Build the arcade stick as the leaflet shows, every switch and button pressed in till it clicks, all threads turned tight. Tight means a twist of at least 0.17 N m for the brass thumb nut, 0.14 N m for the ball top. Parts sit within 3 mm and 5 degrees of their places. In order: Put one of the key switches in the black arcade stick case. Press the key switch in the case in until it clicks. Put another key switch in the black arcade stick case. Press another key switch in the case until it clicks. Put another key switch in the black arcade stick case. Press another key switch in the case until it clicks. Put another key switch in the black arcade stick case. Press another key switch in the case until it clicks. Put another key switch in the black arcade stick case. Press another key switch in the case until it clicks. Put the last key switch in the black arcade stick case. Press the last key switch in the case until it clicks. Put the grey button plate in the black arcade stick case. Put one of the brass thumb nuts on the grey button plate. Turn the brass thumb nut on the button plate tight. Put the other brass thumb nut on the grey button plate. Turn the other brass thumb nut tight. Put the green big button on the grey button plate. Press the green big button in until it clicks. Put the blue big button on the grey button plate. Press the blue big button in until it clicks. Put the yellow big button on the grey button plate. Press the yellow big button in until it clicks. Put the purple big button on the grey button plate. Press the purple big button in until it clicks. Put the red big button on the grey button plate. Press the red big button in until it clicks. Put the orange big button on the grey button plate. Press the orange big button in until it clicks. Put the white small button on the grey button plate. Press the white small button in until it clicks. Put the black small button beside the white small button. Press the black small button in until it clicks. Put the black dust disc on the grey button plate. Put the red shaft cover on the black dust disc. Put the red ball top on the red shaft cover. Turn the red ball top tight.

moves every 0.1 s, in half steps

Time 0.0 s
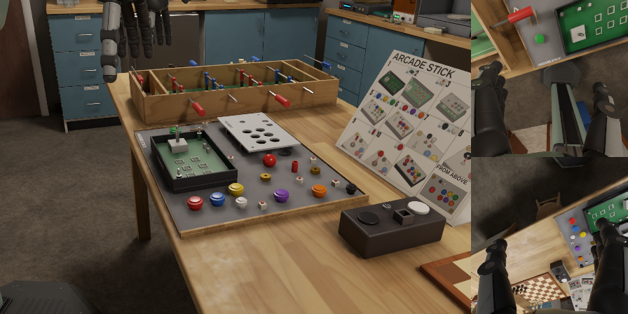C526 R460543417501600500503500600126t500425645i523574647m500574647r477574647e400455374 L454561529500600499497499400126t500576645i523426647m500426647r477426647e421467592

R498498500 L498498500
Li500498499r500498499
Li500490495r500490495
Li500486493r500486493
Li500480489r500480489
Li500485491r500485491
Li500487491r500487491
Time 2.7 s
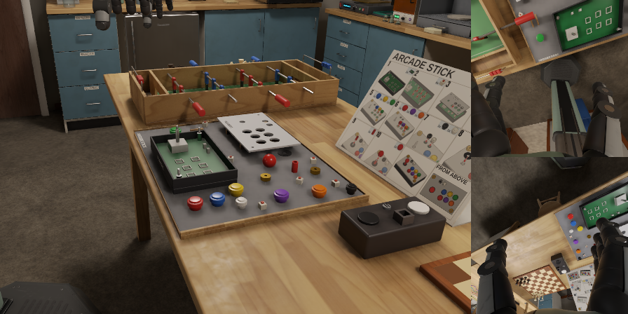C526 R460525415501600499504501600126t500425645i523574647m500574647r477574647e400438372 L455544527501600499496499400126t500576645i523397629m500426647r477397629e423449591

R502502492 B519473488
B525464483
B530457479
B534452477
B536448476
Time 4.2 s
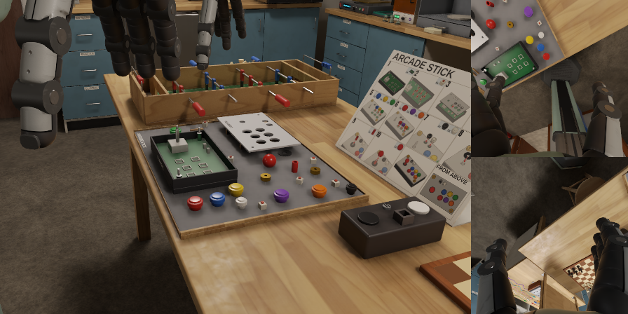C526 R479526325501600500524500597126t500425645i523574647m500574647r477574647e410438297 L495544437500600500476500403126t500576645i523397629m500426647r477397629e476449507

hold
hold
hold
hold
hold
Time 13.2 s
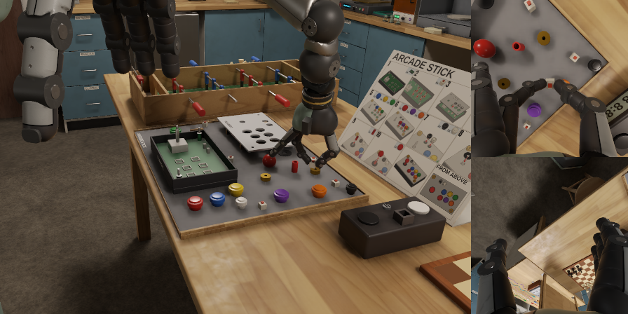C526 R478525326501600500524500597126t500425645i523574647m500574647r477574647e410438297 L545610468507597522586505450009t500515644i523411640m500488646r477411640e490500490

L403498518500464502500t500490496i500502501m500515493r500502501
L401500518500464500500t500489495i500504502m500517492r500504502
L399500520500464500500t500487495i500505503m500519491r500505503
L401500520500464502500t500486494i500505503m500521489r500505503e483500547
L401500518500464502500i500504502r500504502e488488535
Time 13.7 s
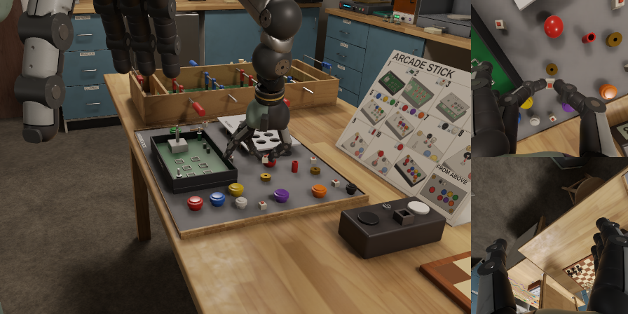C526 R478525327501600500524500597126t500425645i523574647m500574647r477574647e410438297 L519609472500597523598504481008t500515644i523416643m500489646r477416643e485500507

L401500518500464502500t500486494m500522489e486490535
L401498518500464502500
L401500520500464502500i500502501r500502501
L401498520500464502500e482492535
L401500520500464502500e482490533
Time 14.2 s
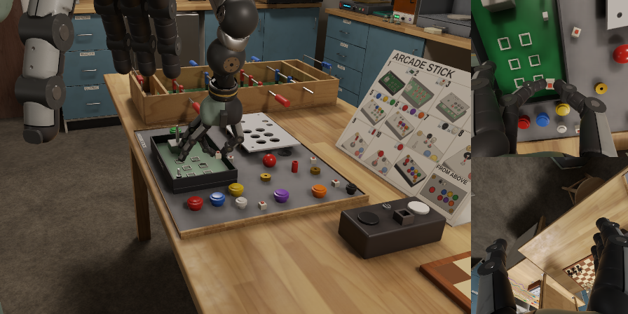C526 R478525326501600500524500597126t500425645i523574647m500574647r477574647e411438297 L492610477492597522599505515008t500515644i523419644m500489646r477419644e480498518

L413498517500466502500e480500531
L423502515500470502500e480508527
L449510509500482500500
L472518504500492500500t500488495i500501500m500519491r500501500
L488514501t500493497i500502500m500512495r500502500
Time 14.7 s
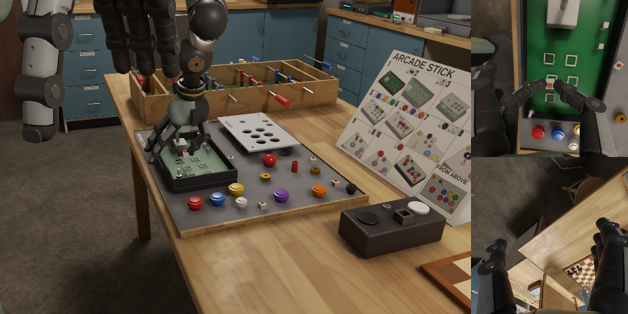C526 R478525327501600499524500597126t500425645i523574647m500574647r477574647e411438297 L475612480488597519593505536008t500515644i523420645m500489646r477420645e475500525

Lt500494498m500509496
Li500502501r500502501
hold
Lm500510496
hold
L500498500
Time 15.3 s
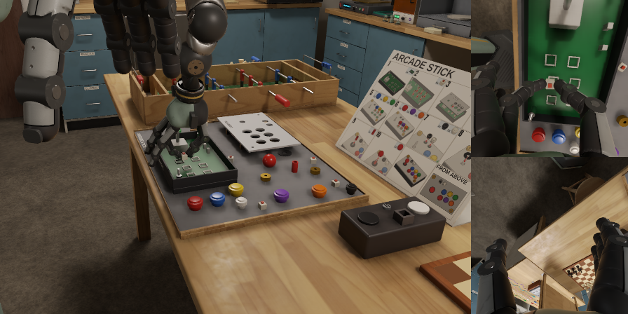C526 R478525326501600499524500597126t500425645i523574647m500574647r477574647e411438297 L475612480487597519593505536009t500515644i523423646m500488646r477423646e475500525

L502500498
hold
hold
L498498500
hold
L500502500500502500500
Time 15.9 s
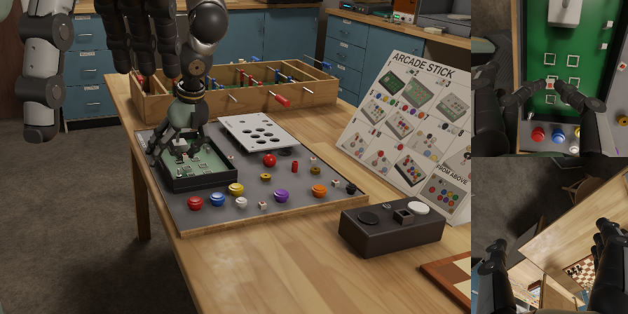C526 R478525326501600499524500597126t500425645i523574647m500574647r477574647e411438297 L476613480487597519593505536009t500515644i523423646m500488646r477423646e476500524

L502514500500508500500
L502520498500512500500
L500518498
L500514498
L500512498
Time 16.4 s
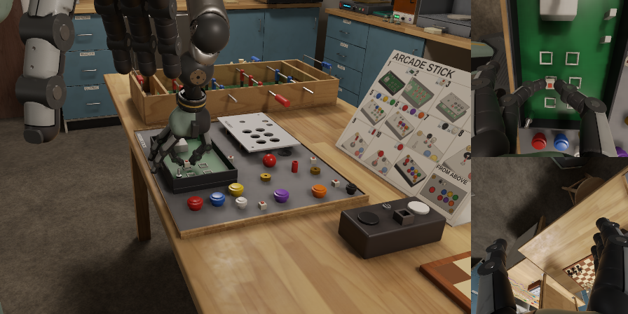C526 R479525326501600499524500597126t500425645i523574647m500574647r477574647e411438297 L476617479488597520595505531009t500515644i523423646m500488646r477423646e477502522

L498508498
L498504500
hold
Li500499499m500511496r500499499
Lt500491497m500513495
Lt500489496m500516493
Lt500488495m500518492
Lt500493497m500511495
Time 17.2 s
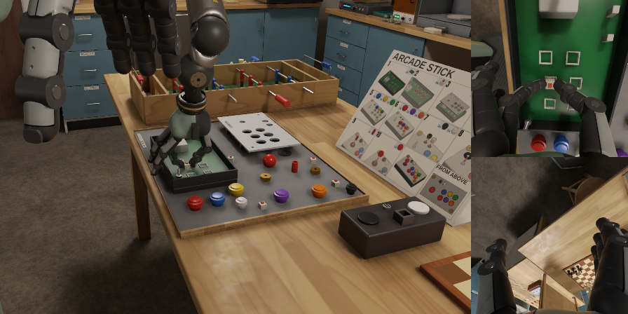C526 R479525326501600499524500597126t500425645i523574647m500574647r477574647e411438297 L477618479488597520595505531008t500515644i523422645m500488646r477422645e477503522

Lt500499500m500502500
L498498500t500501500m500499500
Lt500501500
L498498500t500501500m500499500
Lt500501500
L498492500t500504500m500496500
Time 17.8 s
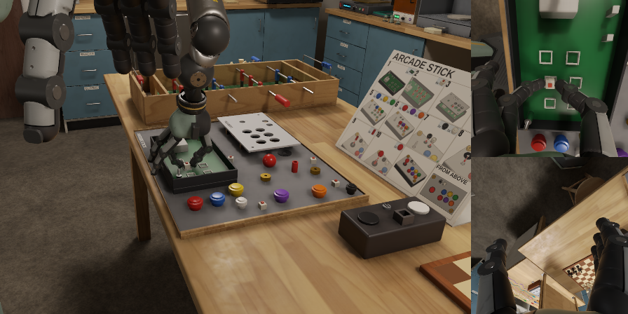C526 R479525326501600499524500597126t500425645i523574647m500574647r477574647e411438297 L477618479488597520595505531013t500517645i523422645m500486646r477422645e477503522

L498480500m500497500
L496474500500502502500i500496498m500497500r500496498
L490476499498502508500t500501500i500488494m500498500r500488494
L486484499495500514500i500482490m500498500r500482490
L482492497495500520500i500484490m500498500r500484490
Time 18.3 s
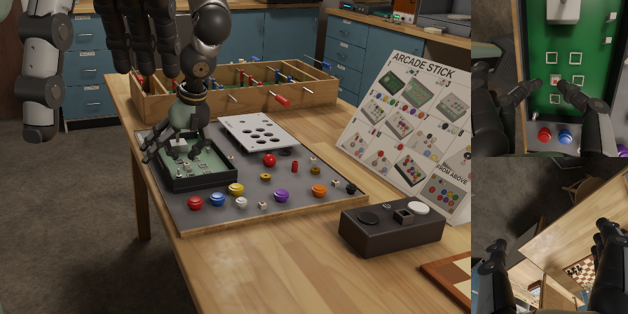C526 R478525326501600499524500597126t500425645i523574647m500574647r477574647e411438297 L474613479482597518595513530020t500520645i523409638m500482646r477409638e476501524

L484498497495500520500i500488491r500488491
L490506497i500492494r500492494
L496510500i500494496r500494496
L498510500
L498508500t500501500
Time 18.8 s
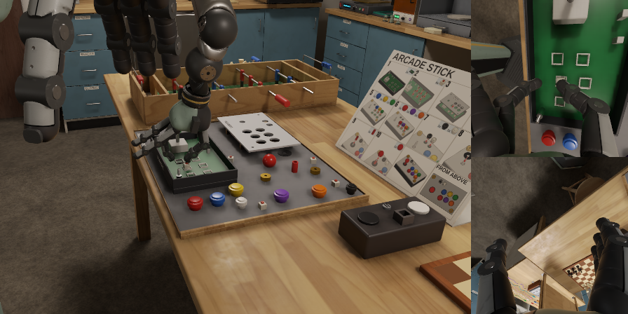C526 R478525326501600499524500597126t500425645i523574647m500574647r477574647e411438297 L473614478475595516594519529020t500519644i523398630m500481646r477398630e476502523

L498512500i500499499r500499499
L498514500t500502501
L498516500t500504502
L496516500
Lt500506503
Lt500508504
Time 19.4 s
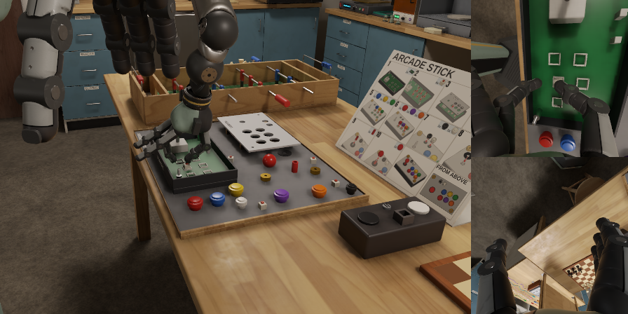C526 R478525326501600500524500597126t500425645i523574647m500574647r477574647e411438297 L474615479476596517594518530017t500516642i523399630m500481646r477399631e476502523

Lt500509505
Lt500510505
L494508500t500512505m500499500
L494496500t500513505
L496482498t500514505
L504466494e504476500
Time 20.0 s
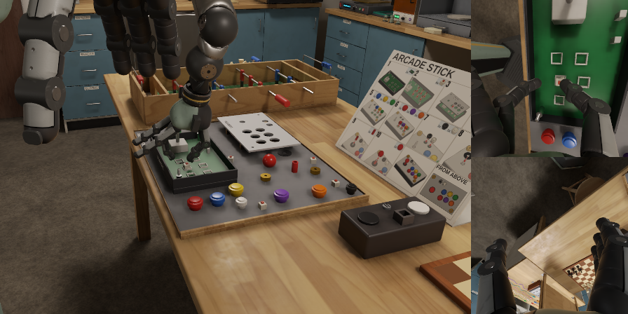C526 R479526326501600499524500597126t500425645i523574647m500574647r477574647e411438297 L474613478475596516594519529029t500527647i523399630m500480646r477399631e476501523

L519460485498498500500t500501500
L542472469496494494500t500495498
L561488452493490490500t500493497
L574496443491490489500
L578498441493490490500
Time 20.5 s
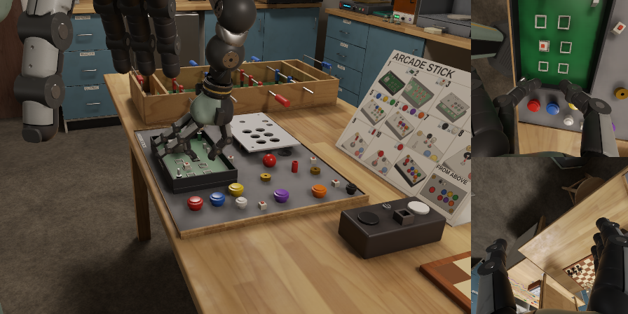C526 R478525326501600499524500597126t500425645i523574647m500574647r477574647e411438297 L489608467481598509592515535025t500523645i523399630m500480646r477399631e479498519

L580498439493490488500
L578498439491490487500e523498455
L578498441491488487500
L578498441493488486500
L570500444493490486500
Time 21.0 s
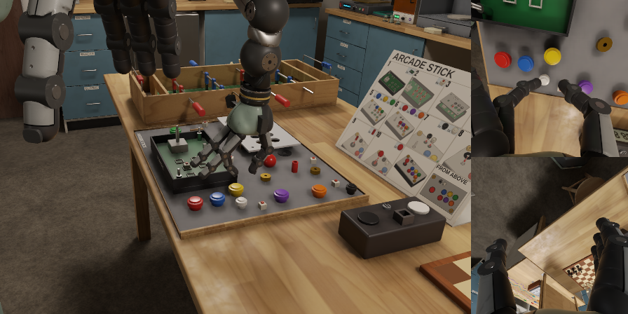C526 R478525326501600499524500597126t500425645i523574647m500574647r477574647e411438297 L511608451491600501589508544024t500522645i523399630m500480646r477399631e486499507

L559502454495492490500
L538512472496496494500
L517518485498498496500
L504512496
L500502500
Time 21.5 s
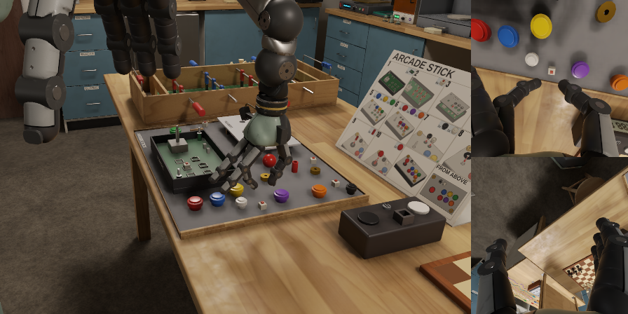C526 R479525326501600499524500597126t500425645i523574647m500574647r477574647e410438297 L519611445495600499588505547024t500522645i523399630m500480646r477399631e488501499

hold
hold
L498516502
L498532502498500498500
L496542502
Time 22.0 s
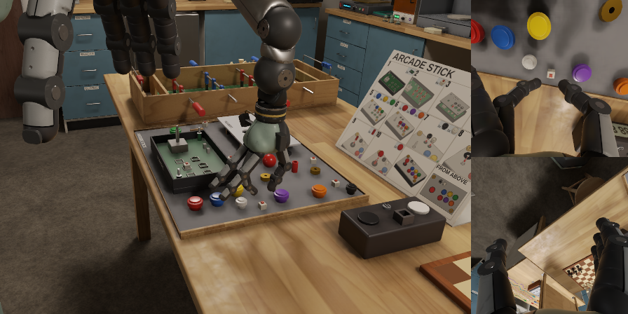C526 R478525326501600500524500597126t500425645i523574647m500574647r477574647e410438297 L519616445496600498588505547024t500522645i523399630m500480646r477399631e488503499

L496540500
L498534500
L498524500
L498514502
hold
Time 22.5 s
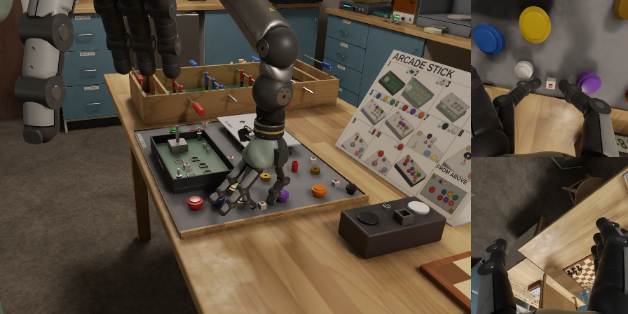C526 R479525326501600500524500597126t500425645i523574647m500574647r477574647e411438297 L518623445496600498588505547024t500522645i523399630m500480646r477399631e487508497

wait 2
Lt500496500m500503500
L498500500t500495500m500505500
Lt500495500
Lt500495500m500505500
Lt500495500m500505500
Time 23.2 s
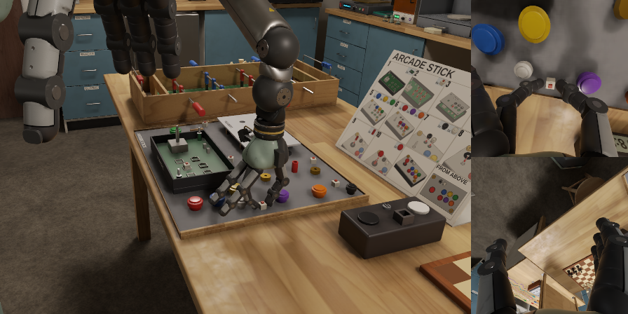C526 R479525326501600500524500597126t500425645i523574647m500574647r477574647e411438297 L518623445496600498588504547015t500517645i523399630m500485647r477399631e487508497

Lt500495500m500505500
Lt500499500m500501500
L498496502t500494497i500500499m500509496r500500499
L498482502t500488495i500503502m500518492r500503502
L496464502t500484493i500506505m500524488r500506505e506478502
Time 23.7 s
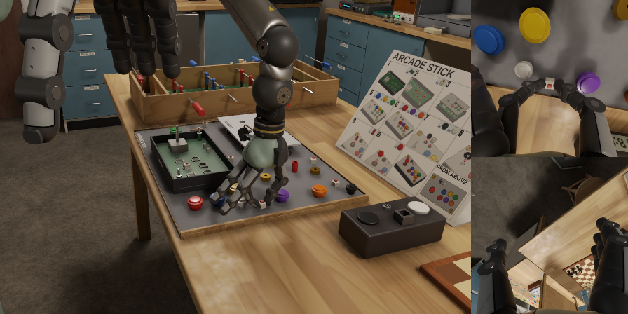C526 R479525326501600500524500597126t500425645i523574647m500574647r477574647e411438297 L518622445496600498588504547009t500515645i523402633m500488646r477402633e487508498

L488444507t500485493i500506505r500506505e503462518
L473432518t500485493i500505503r500505503e496464536
L450442535500504500500i500504502r500504502e484466557
L427462549500508502500i500503502r500503502e476478567
L414482557502508502500i500507504r500507504e470490568
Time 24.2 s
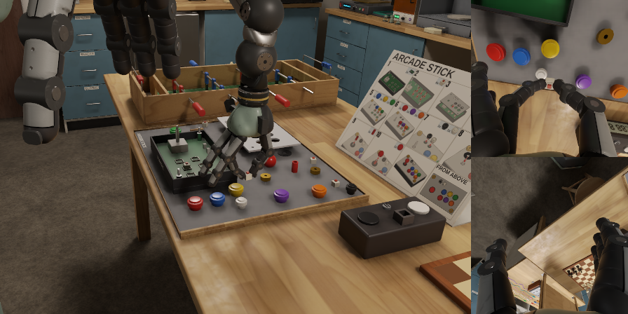C526 R478526326501600500524500597126t500425645i523574647m500574647r477574647e410438297 L509608452496600498590504544008t500514644i523410639m500488646r477410639e484498511

L414492559500506500500e464496568
L412500559500508500500e460498568
L414500555500508502500i500504502r500504502e458500563
L416502555500506502500i500504502r500504502e456502557
L427506548500506500500e459504550
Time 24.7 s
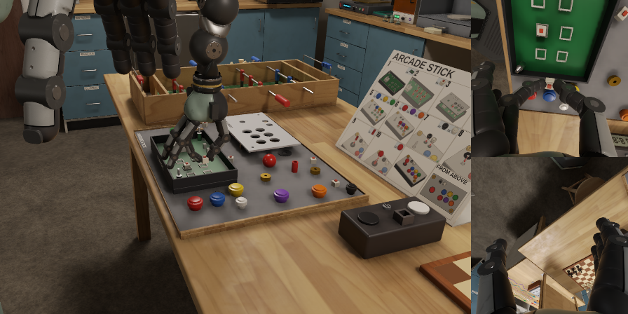C526 R478525326501600500524500597126t500425645i523574647m500574647r477574647e411438297 L486607467496600499592504538008t500514644i523418643m500488646r477418643e472498529

L452518531e476508525
L475530514500502502500i500502501r500502501
L492522503
hold
hold
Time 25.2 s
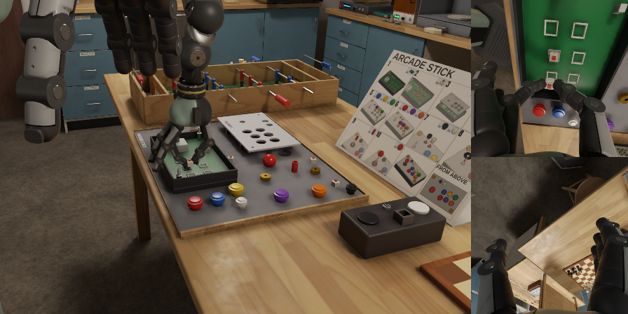C526 R479525326501600499524500597126t500425645i523574647m500574647r477574647e411438297 L479612472496600499593504536008t500514644i523421645m500488646r477421645e469500533

hold
hold
hold
L500512502500494500500
L502524500500492500500
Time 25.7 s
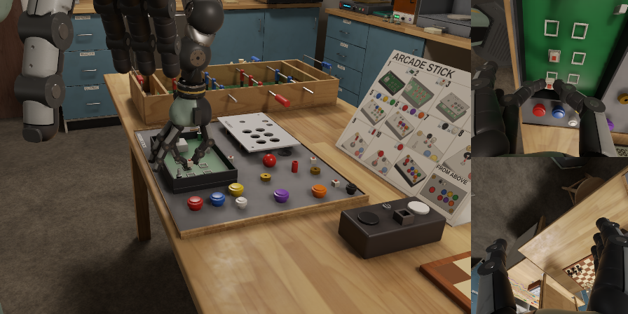C526 R478525326501600499524500597126t500425645i523574647m500574647r477574647e411438297 L479613472496600499593504538008t500514644i523421645m500488646r477421645e469500533

L502522498500494500500
L500516498
L498510496
L498508496
L500506498500500498500
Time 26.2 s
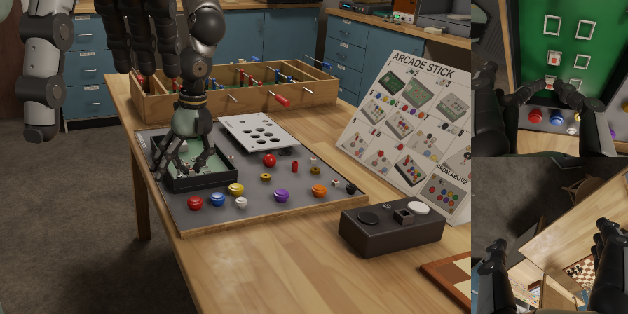C526 R478525327501600499524500597126t500425645i523574647m500574647r477574647e411438297 L480618471496600499592505540008t500514644i523421645m500488646r477421645e470503531

hold
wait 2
Lt500492497m500512495
L498496500t500501500m500501500
Lm500499500
Lt500501500
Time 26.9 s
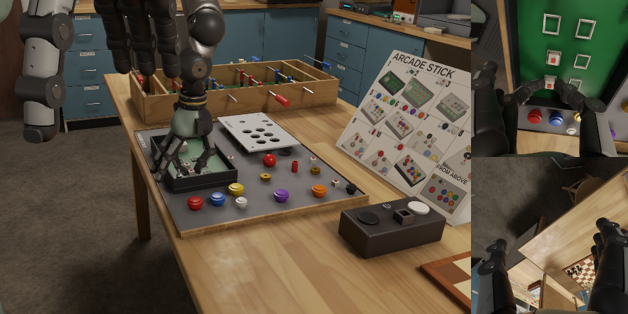C526 R479525326501600499524500597126t500425645i523574647m500574647r477574647e411438297 L480618471496600499592504540011t500516645i523421645m500486647r477421645e470503531

L498498500m500500499
L498494500t500501500m500500499
L498484500t500505500m500496500
L496476500500500502500m500495500
L492476498498500508500i500497499r500497499
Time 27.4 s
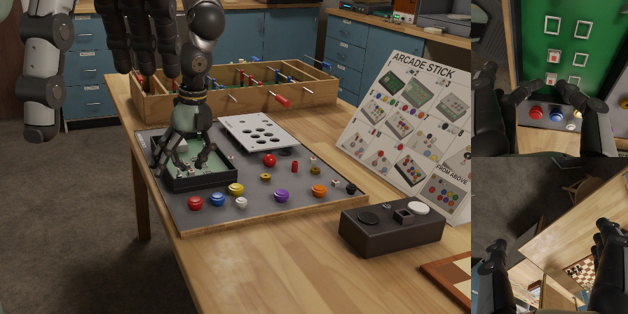C526 R479525326501600499524500597126t500425645i523574647m500574647r477574647e411438297 L480615471495600498591505540019t500519645i523421645m500482646r477421645e469502532

L488480495495500512500t500501500i500487493m500498500r500487493
L484488495493500518500i500483489r500483489
L480496495493500520500i500486490r500486490
L486506497495500514500t500501500i500489492r500490492
L494510498i500492494r500492494
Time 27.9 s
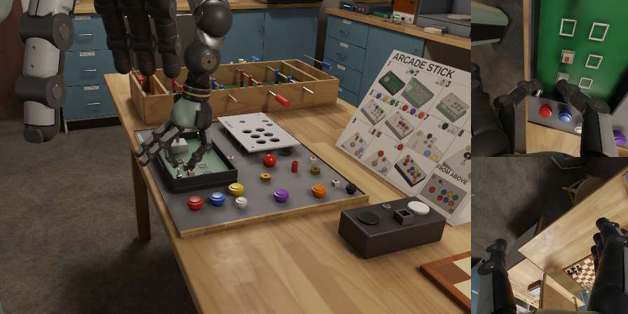C526 R479525326501600499524500597126t500425645i523574647m500574647r477574647e411438297 L476614470482598493590519539021t500520645i523402633m500481646r477402633e469501532

L498510500
L500510500i500498498r500497497
L498512500
L498514502i500498498
L498516502t500505503
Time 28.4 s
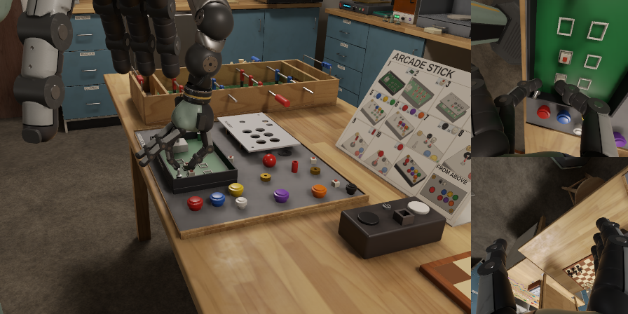C526 R478525326501600499524500597126t500425645i523574647m500574647r477574647e411438297 L477615470483598493590519540017t500517643i523401632m500481646r477398630e469502532

L496518500
Lt500508504
Lt500510505i500497497
Lt500512505
Lt500513506
L494514500t500515506m500499500
L494502500t500517506i500496497
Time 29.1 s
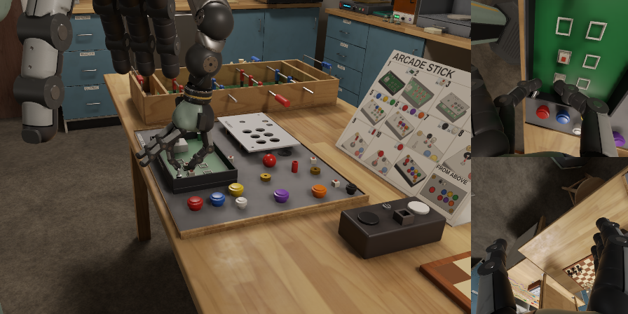C526 R478525326501600500524500597126t500425645i523574647m500574647r477574647e411438297 L477615470483598493590518540017t500516643i523400631m500481646r477398629e469502532

L494488500t500518506r500499500
L502472506t500517505i500498498e498484506
L509462515500496502500t500506501e493476512
L520470527508472501500t500495498e493480510
L533484542518448501500t500491497
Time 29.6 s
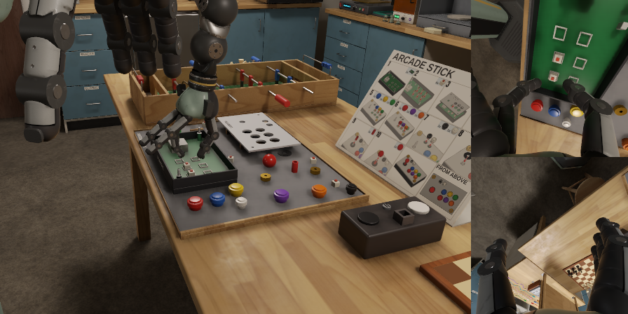C526 R479525326501600499524500597126t500425645i523574647m500574647r477574647e411438297 L481608474483598495583518553030t500528647i523397629m500480646r477397629e468498534

L549494555522432505500
L558498564524426507500t500495498
L562500568523426511500
L560500568521428515500
L556498566517430515500
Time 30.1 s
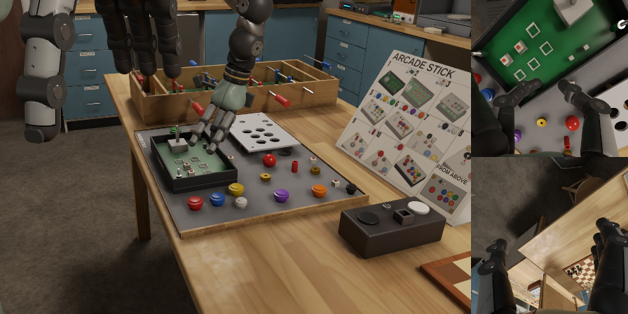C526 R479525327501600499524500597126t500425645i523574647m500574647r477574647e411438297 L496608493473596500528508596024t500522645i523398629m500480646r477397629e469498533

L547500555515438515500
L530510536509460511500
L517518519504482504500e519506477
L503514508502496500500e511502487
hold
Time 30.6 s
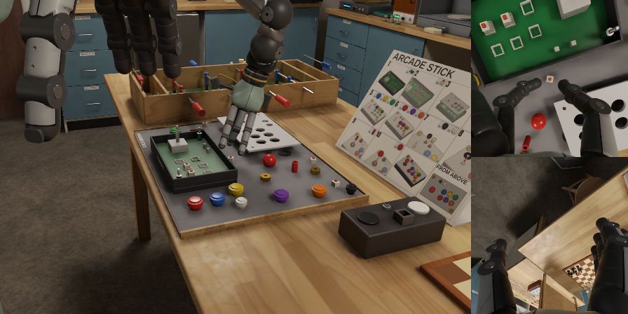C526 R479525327501600499524500597126t500425645i523574647m500574647r477574647e411438297 L502611500467594497503504600024t500522645i523398629m500480646r477397629e472499529

hold
L498498498500500500500
hold
hold
L498516500
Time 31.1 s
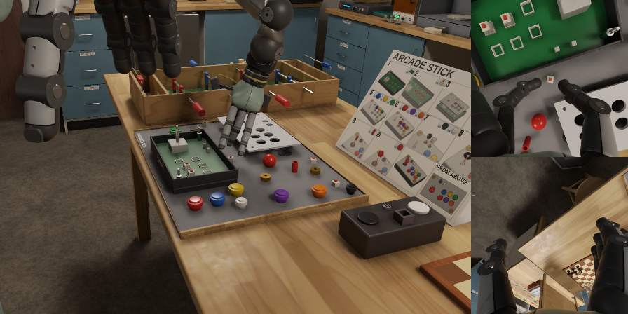C526 R479525327501600499524500597126t500425645i523574647m500574647r477574647e411438297 L502611500467594497503504600024t500522645i523398629m500480646r477397629e472500529

L500534498
L500542498
L500540498
L498534500
L496524500
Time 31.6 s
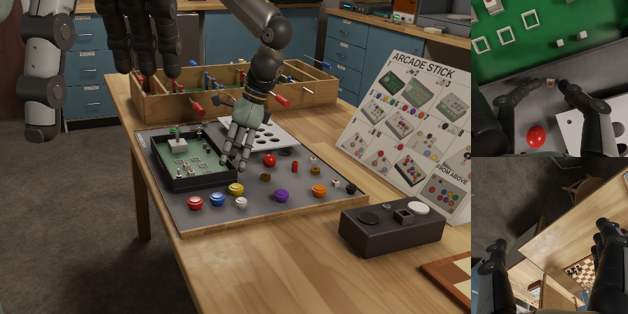C526 R479525327501600499524500597126t500425645i523574647m500574647r477574647e411438297 L502622499467594497503504600024t500522645i523398629m500480646r477397629e474505525

L496512500
L498502500
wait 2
L498500500t500497500m500503500
Lt500495500m500505500
L498500500
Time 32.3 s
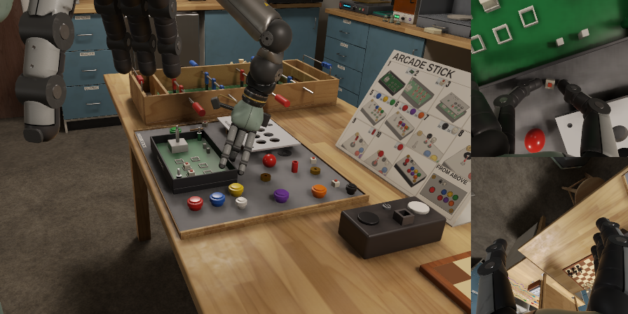C526 R479525327501600499524500597126t500425645i523574647m500574647r477574647e411438297 L502623500467594497503504600020t500521645i523398629m500482646r477397629e474506524

Lt500495500m500505500
Lt500495500m500505500
Lt500495500m500505500
Lt500494500m500505500
L496498496t500498499m500501499
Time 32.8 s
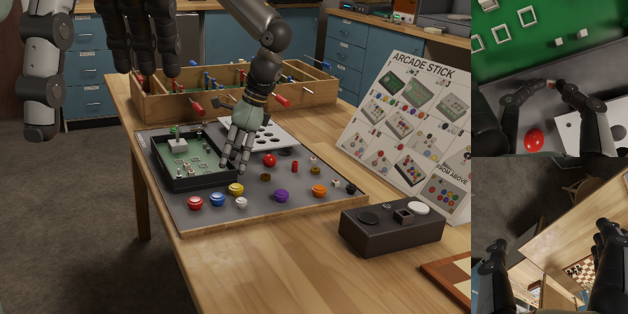C526 R479525327501600499524500597126t500425645i523574647m500574647r477574647e411438297 L502623500467594498502503600012t500518646i523398629m500488647r477397629e475506524

L496486496t500492497i500502502m500509496r500502501
L494468498t500487494i500506505m500518491r500505504
L484446497t500489495m500517492r500506505
L470438492500498500500t500494498i500506505m500511496r500506505
L463450488500484500500i500506505r500506505
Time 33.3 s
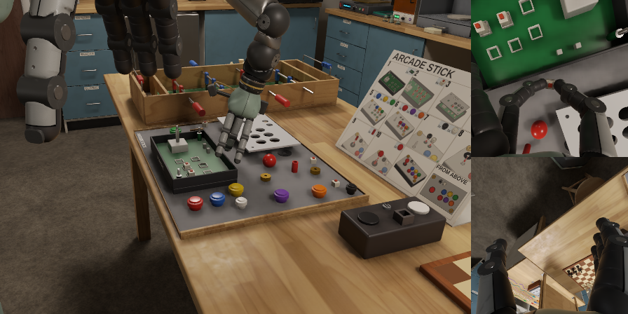C526 R479525327501600499524500597126t500425645i523574647m500574647r477574647e411438297 L500613499468595497502504600009t500515645i523403634m500489646r477403634e471501530

L457470487500470500500t500493497i500506505m500513494r500506505
L445486483500466500500t500491496i500507505m500515493r500507505
L437494480498466500500t500494498m500510496r500507504
L439498480498466500500r500504503
L447500483500470502500t500493497i500502501m500511495r500505503
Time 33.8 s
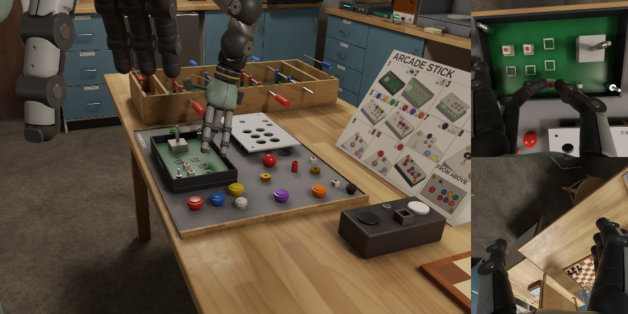C526 R479525327501600499524500597126t500425645i523574647m500574647r477574647e411438297 L486609494471595488473504596009t500516645i523411640m500489646r477412640e460500541

L461510488500482502500i500502501m500510496r500505503
L476520493498492500500i500503502r500501501e498502502
L490514497t500494498i500504502r500501500
hold
Li500501501r500499499
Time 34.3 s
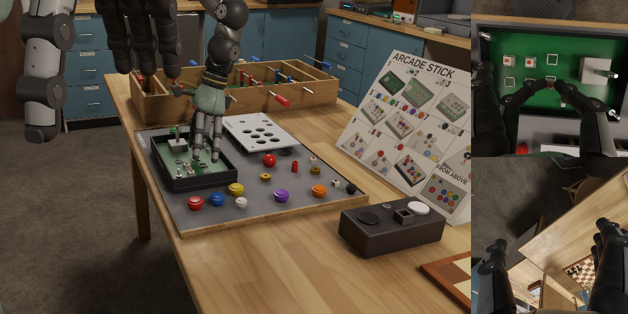C526 R479525327501600499524500597126t500425645i523574647m500574647r477574647e411438297 L481612492472595485464504593009t500516645i523416643m500489646r477416643e457500543

Li500502501r500502501
Li500501501r500504502
Li500499499r500504502
L498506500502498500500i500499499r500503501
L498518500502496500500i500498499r500502501
